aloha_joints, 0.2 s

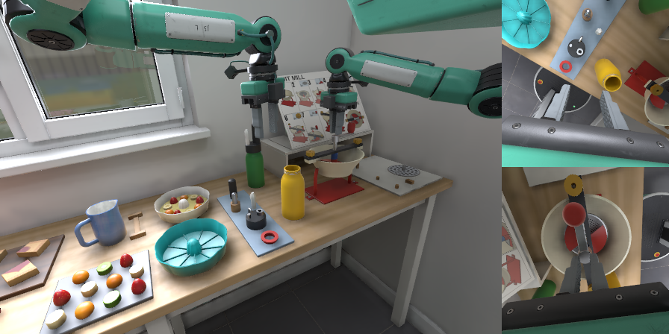R joints 29 23 -40 100 36 -107 124, 542 -155 225, 1 0 -100, -99 -16 -1, 15. L joints 71 38 -96 121 -113 83 -63, 436 120 288, 1 0 -100, 53 -85 1, 46. Torso joints 900. Base. Camera -125 306 440, 90 -22 -39, -27 -96 -8
[1.236, 0.671, -1.669, 2.109, -1.966, 1.443, -1.103, 0.42, 0.511, 0.395, -0.703, 1.747, 0.632, -1.859, 2.158, 0.13, 0.900, 0.000, 0.000, 0.000]

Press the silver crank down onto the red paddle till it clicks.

[1.235, 0.670, -1.670, 2.106, -1.966, 1.442, -1.105, 0.42, 0.512, 0.394, -0.704, 1.744, 0.632, -1.858, 2.157, 0.40, 0.900, 0.000, 0.000, 0.000]
